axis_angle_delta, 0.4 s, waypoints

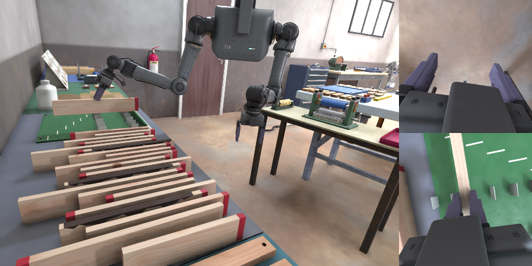R 268 -743 178, 25 -40 -88, -85 -53 0, 17. L 460 53 96, 0 0 -100, 0 -100 0, 94. Base. Camera 1475 -131 489, -93 -4 -35, -7 99 7

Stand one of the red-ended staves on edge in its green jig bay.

right position: -0.1 0.2 -4.0; rotation: 0.25 0.13 0.96 0.4; gripper: 0.0
left position: 0.0 0.0 0.0
base: 0.0 0.0 0.0
